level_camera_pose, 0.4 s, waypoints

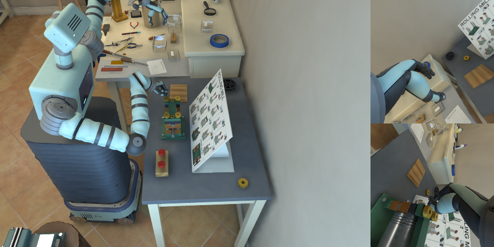R -95 949 1003, 48 85 -19, 36 0 93, 0, tips 22 54 92, 14 46 103, 5 38 53. L -138 732 1311, 0 100 0, -99 0 -14, 48, tips 13 -9 104, 17 -69 106, 4 -70 105. Base. Camera 1113, 0 75 66, 100 0 0
R476737501548585481536500593000t500500500i500500500m500500500 L466683578500600500401500486048t500500500i500500500m500500500 B500500500

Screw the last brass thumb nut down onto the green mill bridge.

R476737499549585481536500593025t491459513i497521502m500499507 L465683577500600500401500486048
